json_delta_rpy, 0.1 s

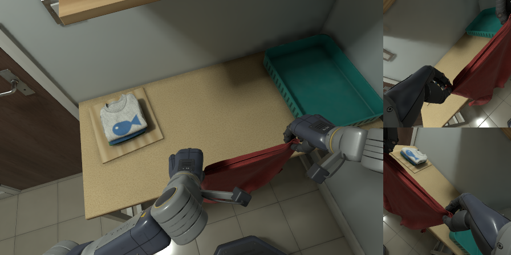R 414 -143 1108, 3 0 -100, 97 23 3, 0, tips 16 46 122, 21 59 126, 4 56 124, -12 52 121, -27 54 109. L 415 118 1109, 3 -1 -100, -97 25 -3, 0, tips 16 -48 121, 22 -59 126, 4 -57 125, -12 -53 121, -27 -55 109. Base. Camera 243 125 1687, 46 -5 -88, -26 -96 -9

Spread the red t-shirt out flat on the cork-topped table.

{"right": {"position": {"x": 1.0, "y": 0.2, "z": -11.0}}, "left": {"position": {"x": 0.5, "y": 0.4, "z": -10.8}, "rotation": {"roll": 0.0, "pitch": 0.7, "yaw": 0.0}}}
